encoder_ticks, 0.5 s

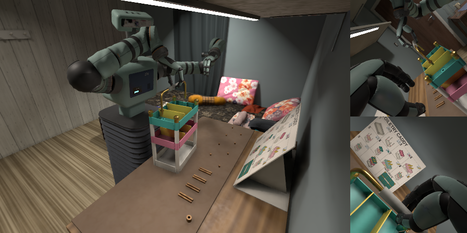R joints 98 63 -47 125 126 -125 119, 415 -115 1183, 0 -1 -100, 99 13 0, 11, tips 12 28 104, 17 51 105, 4 52 104. L joints 55 71 -12 114 143 -82 1, 418 167 1177, 8 -37 -93, -20 90 -38, 30, tips 13 -18 105, 18 -61 105, 4 -61 105. Torso joints 248. Base. Camera 815 -660 1374, -53 72 -44, 81 59 -2
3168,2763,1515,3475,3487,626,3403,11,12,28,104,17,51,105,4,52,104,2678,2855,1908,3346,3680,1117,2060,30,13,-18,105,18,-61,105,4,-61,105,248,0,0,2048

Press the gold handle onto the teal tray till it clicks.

3169,2731,1487,3513,3462,637,3459,0,14,43,99,17,42,102,4,48,103,2679,2856,1910,3347,3681,1116,2061,31,12,-18,105,18,-61,105,4,-61,105,247,0,0,2048
